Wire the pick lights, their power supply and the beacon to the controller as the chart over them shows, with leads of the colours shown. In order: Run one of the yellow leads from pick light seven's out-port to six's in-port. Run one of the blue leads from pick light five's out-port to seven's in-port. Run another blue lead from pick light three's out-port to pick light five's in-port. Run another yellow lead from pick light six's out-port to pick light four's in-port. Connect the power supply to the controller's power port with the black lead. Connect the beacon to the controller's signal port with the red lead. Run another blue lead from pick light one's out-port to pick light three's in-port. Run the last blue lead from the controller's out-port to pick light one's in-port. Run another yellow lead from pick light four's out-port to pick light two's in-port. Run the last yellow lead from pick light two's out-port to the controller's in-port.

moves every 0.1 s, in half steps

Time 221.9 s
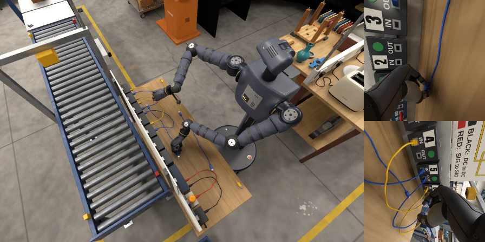C560 R449776459462575555417499444014t515526625i515567626m507543575r490540566l479539560e518717519 L490804359516574434597501525002t515464624i515438627m506456573r490460564l478461558e574752356

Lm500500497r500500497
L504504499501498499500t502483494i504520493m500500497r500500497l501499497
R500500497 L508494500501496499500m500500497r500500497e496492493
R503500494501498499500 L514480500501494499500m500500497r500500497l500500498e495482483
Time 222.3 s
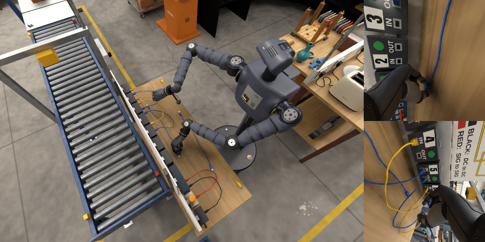C560 R449776459462575555417499444014t515526625i515567626m507543575r490540566l479539560e517717519 L491803359517574435596501526001t515464624i517439627m506456569r490460561l479460555e573751355

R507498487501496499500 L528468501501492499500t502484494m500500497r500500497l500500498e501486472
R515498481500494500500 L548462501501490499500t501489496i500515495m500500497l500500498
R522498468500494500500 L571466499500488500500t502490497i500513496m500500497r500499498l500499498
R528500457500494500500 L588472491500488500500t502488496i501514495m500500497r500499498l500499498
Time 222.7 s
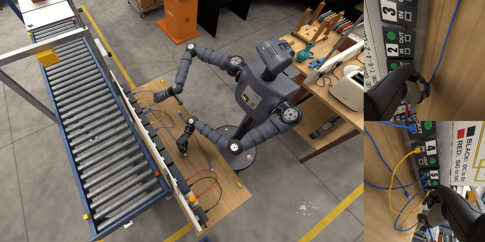C560 R453776454460575553419500441014t515526625i515567626m507543575r490540566l479539560e517718517 L503796359522574437594501533002t515465624i516439626m506456565r490460558l479460552e576750347

R532500447501494501500 L595480481500488500500t502485496i502515495m500500497
R535500441e477500464 L598484476500488497500t502484495i502517494m500499498r500499499l500499499
R538500439500496500500 L598490467500488497500t502482494i502518494l500499499
R540500435501494499500 L596494461499490499500r499498499e536478430
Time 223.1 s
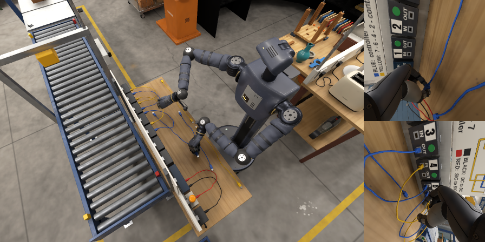C560 R461776441458575552422500438014t515526625i515567626m507543575r490540566l479539560e512718510 L524793353526575439592501540002t515464625i515439626m506455563r490459556l478459551e585754334

R544504430 L593498456499490499500i503518494e516428418
R546506426500496500500 L590498447499490499500e515412420
R546508423500496500500 L586502440500488497500e531436429
R547510422500496500500 L582502436501490499500e550462436
